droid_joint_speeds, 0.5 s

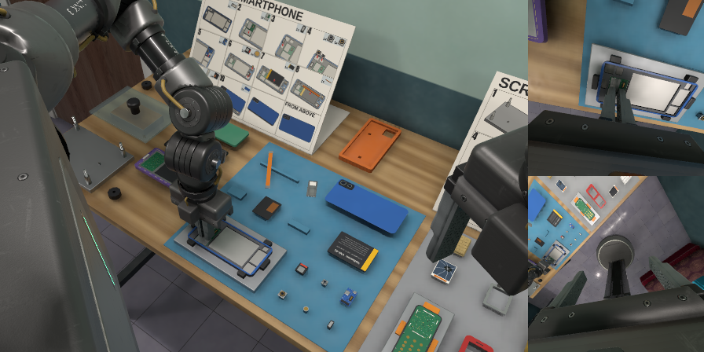R joints 129 17 -85 120 -84 41 -163, 374 -96 482, 0 0 -100, 0 -100 0, 110. L joints 75 64 -124 124 -51 -30 -8, 296 393 30, 0 0 -100, 50 -87 0, 5. Torso joints 829. Base. Camera 162 -170 787, 29 62 -73, 90 -43 -1

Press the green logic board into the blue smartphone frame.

[0.00, -0.01, -0.01, -0.01, 0.00, 0.00, -0.01, 0.00, -0.03, 0.00, 0.00, -0.04, 0.04, 0.00, -0.04, 0.93, 0.000, 0.000, 0.000, 0.000]
